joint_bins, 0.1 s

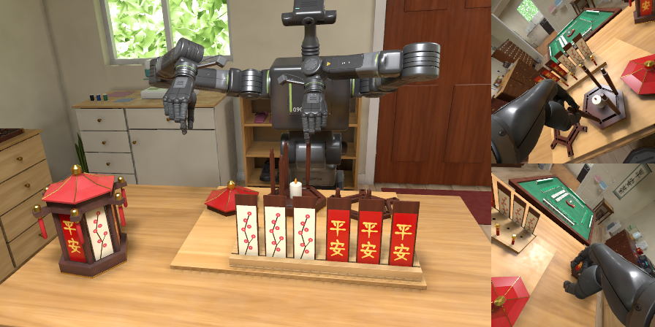R joints 123 66 -95 108 -100 76 -137, 509 -314 289, 6 0 -100, 100 1 6, 19, tips 15 23 124, 15 71 126, 7 43 74, -10 40 66, -22 39 60. L joints 115 19 -89 132 71 -99 111, 357 9 209, 7 0 -100, -100 0 -7, 2, tips 15 -34 124, 17 -57 125, 7 -45 63, -10 -42 56, -22 -42 51. Torso joints 241. Base. Camera 1505 74 589, -91 -21 -37, -20 98 -6

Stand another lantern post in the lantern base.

128 128 128 128 128 128 128 49 128 128 128 128 128 128 128 128 128 128 128 128 128 128 128 128 128 128 127 129 128 127 0 128 128 128 128 128 128 128 128 128 128 128 128 128 128 128 128 128 128 128
